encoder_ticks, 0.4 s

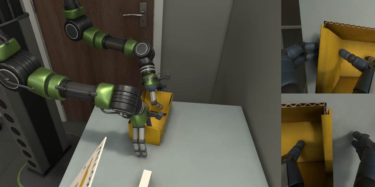R joints -10 16 72 38 -79 81, 590 -68 841, 22 -1 -97, 18 -98 5, 115, tips 0 -67 145, 12 65 147, -12 66 147. L joints -3 1 88 45 -60 79, 581 130 852, 48 0 -88, 15 -99 8, 45, tips 0 32 130, 12 -30 131, -12 -30 131. Torso joints 719. Base. Camera 818 -578 1476, -35 72 -61, 90 43 -1
1930,2232,2865,2479,1149,2966,115,0,-67,145,12,65,147,-12,66,147,2014,2058,3048,2561,1370,2943,45,0,32,130,12,-30,131,-12,-30,131,719,0,0,2048

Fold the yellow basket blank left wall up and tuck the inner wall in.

1911,2235,2842,2432,1177,2982,100,0,-60,147,12,66,147,-12,66,147,1989,2057,3045,2498,1398,2956,44,0,31,129,12,-30,131,-12,-30,131,718,0,0,2048
